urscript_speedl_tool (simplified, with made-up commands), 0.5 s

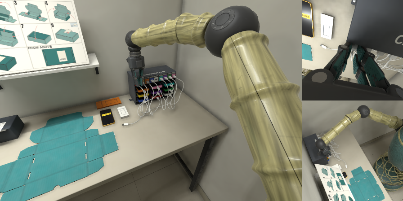R -74 352 712, 7 99 -15, 91 0 41, 15. Base. Camera 531, 0 56 83, 100 0 0

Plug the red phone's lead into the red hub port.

speedl(in_tool([0.008, 0.000, -0.001, 0.00, 0.03, 0.00]), a=5)
rq_move(255)
set_base([0.000, 0.000, 0.000])
